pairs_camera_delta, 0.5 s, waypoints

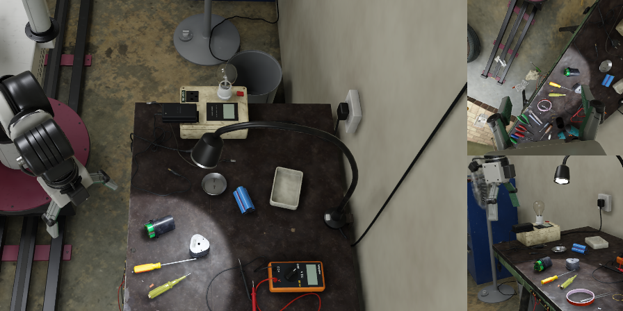R -304 109 1186, 4 49 87, 72 -62 32, 126. Base. Camera 1345, 7 -49 -87

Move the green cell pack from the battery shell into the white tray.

position x=+7 y=-2 z=+36 rotation rx=-1.1 ry=-4.1 rz=-19.7 grip=-61 | base forward=+0 left=+0 turn_left=+0.0
